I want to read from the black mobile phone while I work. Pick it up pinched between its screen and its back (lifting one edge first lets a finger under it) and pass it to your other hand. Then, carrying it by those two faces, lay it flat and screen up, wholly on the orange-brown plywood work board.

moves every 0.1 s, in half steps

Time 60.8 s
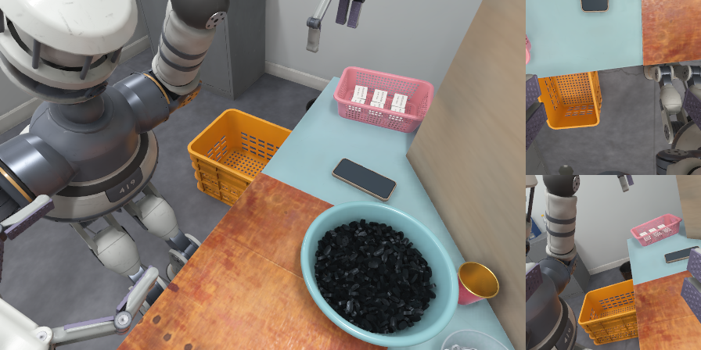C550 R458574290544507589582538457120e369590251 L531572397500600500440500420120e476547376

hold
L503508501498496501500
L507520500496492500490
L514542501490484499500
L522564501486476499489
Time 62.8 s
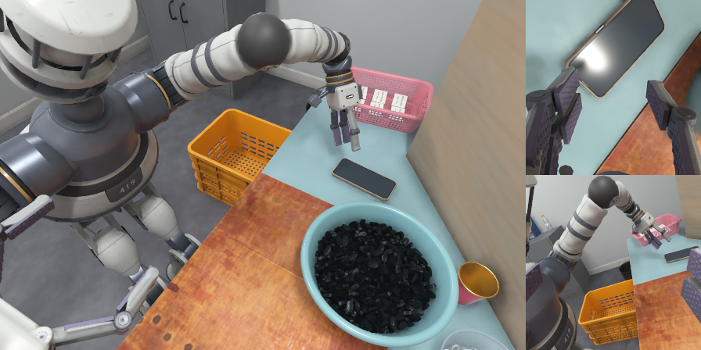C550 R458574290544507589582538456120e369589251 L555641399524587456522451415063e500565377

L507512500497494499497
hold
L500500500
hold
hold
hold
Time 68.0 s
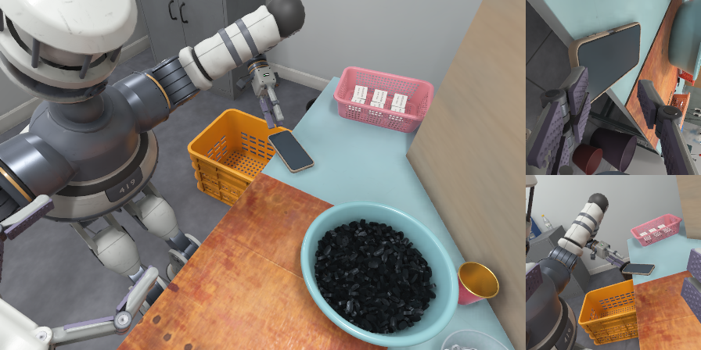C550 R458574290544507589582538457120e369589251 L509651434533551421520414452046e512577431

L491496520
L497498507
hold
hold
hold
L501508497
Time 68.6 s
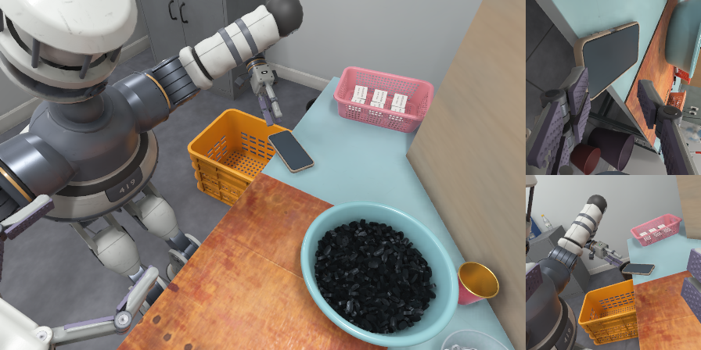C550 R458574290544507589582538457120e369589251 L508650435533550420519414454046e511578434

L500518496500498500500
L499534491500494500500
L498546489500492500500
L502546485500492500500
L505540478500494500500
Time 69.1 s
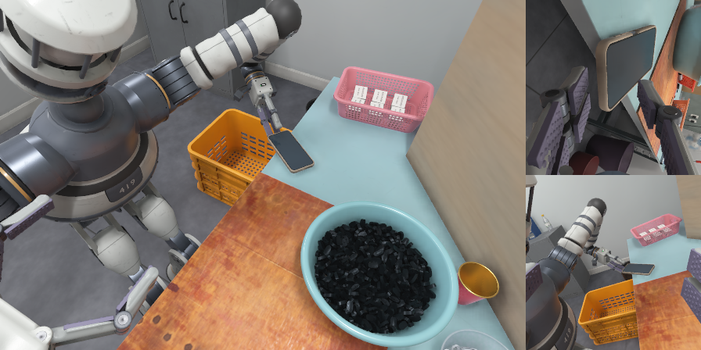C550 R458574290544507589582538456120e369589251 L508660432537550421521413455046e511581438

L509526473
L512512469
L512496474
L509482480
L507464489e504478465
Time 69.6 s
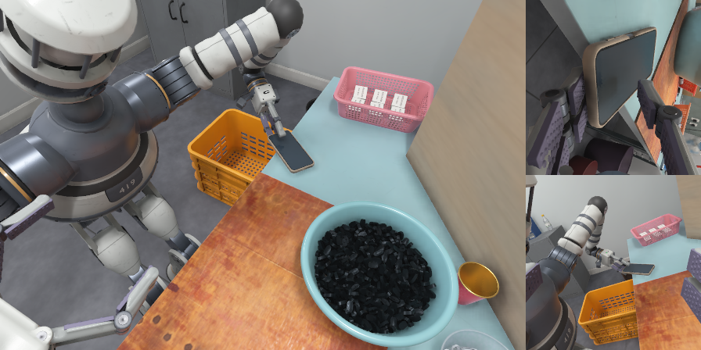C550 R458574290544507589582538457120e369589251 L511660426538550422522413455046e511579435

L505450492
L505440490
L506440487499500498460
L505452485499500498460
L504464488499500498460
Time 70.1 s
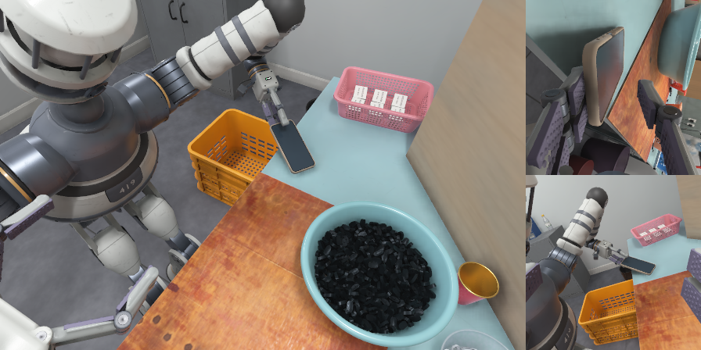C550 R458574290544507589582538457120e369589251 L512647423538551423522414454042e511571425

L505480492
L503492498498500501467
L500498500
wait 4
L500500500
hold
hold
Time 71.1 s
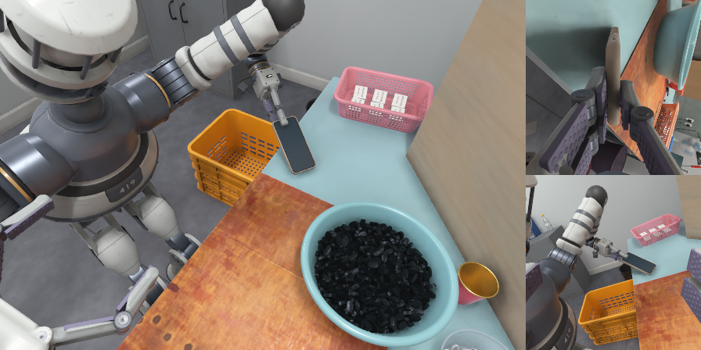C550 R458574290544507589582538457120e369590251 L513645423538550422522414455010e510569423

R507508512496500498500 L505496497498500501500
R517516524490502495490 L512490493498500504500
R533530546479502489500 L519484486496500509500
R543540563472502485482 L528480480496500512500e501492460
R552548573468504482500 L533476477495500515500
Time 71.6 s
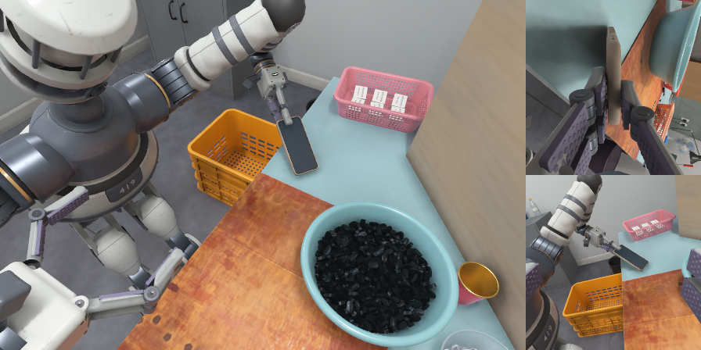C550 R462578296545513588583529453120e372588251 L515643421535551422526414456011e510568417

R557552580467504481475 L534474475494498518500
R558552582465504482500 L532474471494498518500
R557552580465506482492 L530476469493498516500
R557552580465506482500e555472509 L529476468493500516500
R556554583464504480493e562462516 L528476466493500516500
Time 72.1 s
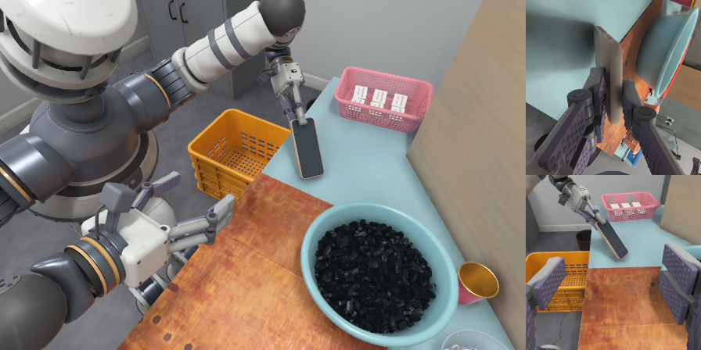C550 R476591316551530580584501446086e384581252 L524637414528553420539417460014e508564406

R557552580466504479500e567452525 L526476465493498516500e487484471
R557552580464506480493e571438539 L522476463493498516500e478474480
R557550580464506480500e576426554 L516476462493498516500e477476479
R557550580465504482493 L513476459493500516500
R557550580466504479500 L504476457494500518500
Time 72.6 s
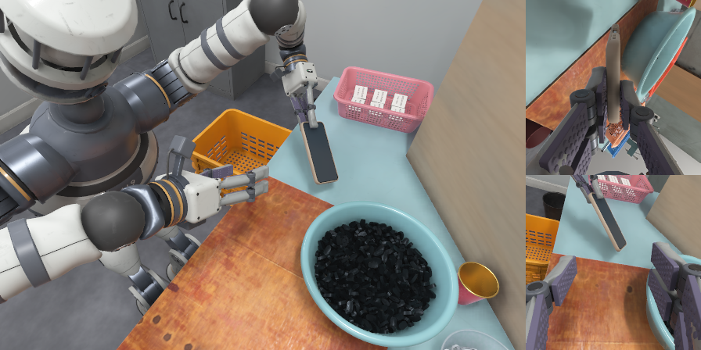C550 R492606339560544566580468449063e403566263 L529631403520553417553423464010e504560398

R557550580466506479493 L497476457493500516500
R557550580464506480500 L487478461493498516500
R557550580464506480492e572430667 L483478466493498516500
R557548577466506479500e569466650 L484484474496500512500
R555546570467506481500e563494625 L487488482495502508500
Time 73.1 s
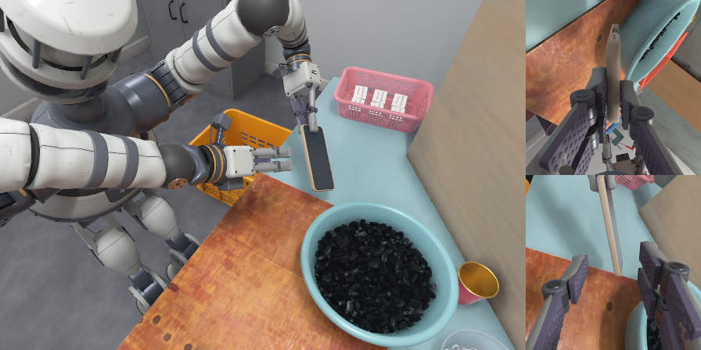C550 R506618359570550550570441460047e422549298 L527626394514552416563430467010e499557391

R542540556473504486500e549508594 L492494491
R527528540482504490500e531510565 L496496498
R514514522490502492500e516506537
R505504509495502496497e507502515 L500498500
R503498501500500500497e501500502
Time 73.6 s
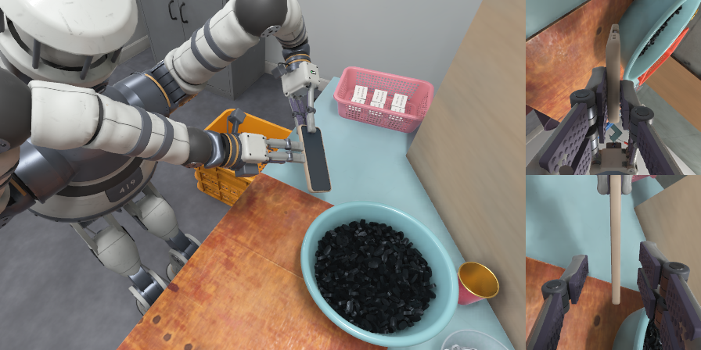C550 R513624368576551541564430468047e430551312 L526625393512551415564430468010e499557390

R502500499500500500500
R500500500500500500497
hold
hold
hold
